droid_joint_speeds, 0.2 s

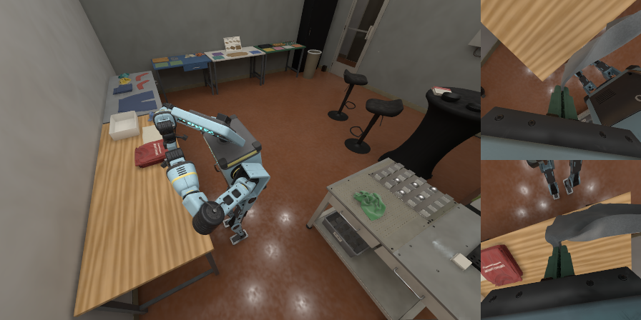R joints 129 35 -81 116 -58 101 92, 319 -122 446, 0 0 -100, 10 99 0, 3. L joints 128 35 -81 117 121 -101 32, 319 123 443, 1 0 -100, -82 -57 -1, 2. Torso joints 502. Base. Camera 292 730 1187, -30 -62 -72, -90 44 0

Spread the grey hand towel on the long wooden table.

[0.00, 0.00, 0.00, 0.00, 0.00, 0.00, 0.00, 0.95, 0.00, 0.00, 0.00, 0.00, 0.00, 0.00, 0.00, 1.00, 0.000, 0.000, 0.000, 0.00]
